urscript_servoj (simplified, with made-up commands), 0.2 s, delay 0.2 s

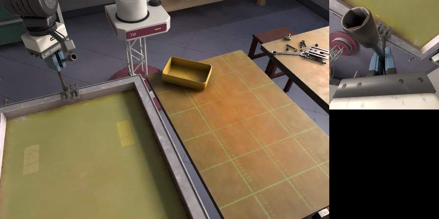R joints 29 20 19 76 2 62 -68, 866 -456 142, 6 -1 -100, 62 -78 4, 9. Camera 1507 -395 602, -61 25 -75, 38 92 0
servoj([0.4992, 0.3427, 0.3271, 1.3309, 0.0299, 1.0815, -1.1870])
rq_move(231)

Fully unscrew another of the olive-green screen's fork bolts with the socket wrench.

servoj([0.4935, 0.3369, 0.3293, 1.3373, 0.0377, 1.0768, -0.4293])
rq_move(255)
